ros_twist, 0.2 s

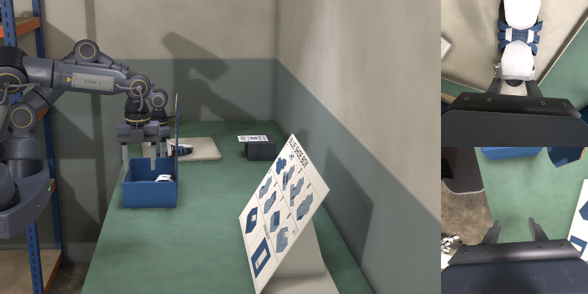R 514 -268 1001, 0 0 -100, 100 -1 0, 60. L 540 364 818, 0 0 -100, 43 -90 0, 46. Base. Camera 641 -1709 1517, 6 95 -31, 100 -6 0

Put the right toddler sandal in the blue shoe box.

right_twist: {linear: {x: 0.000, y: 0.000, z: 0.000}, angular: {x: 0.00, y: 0.00, z: 0.00}}
right_gripper: {position: 0.060}
left_twist: {linear: {x: 0.000, y: 0.000, z: 0.000}, angular: {x: 0.00, y: 0.00, z: 0.00}}
left_gripper: {position: 0.036}
cmd_vel: {linear: {x: 0.000, y: 0.000}, angular: {z: 0.00}}
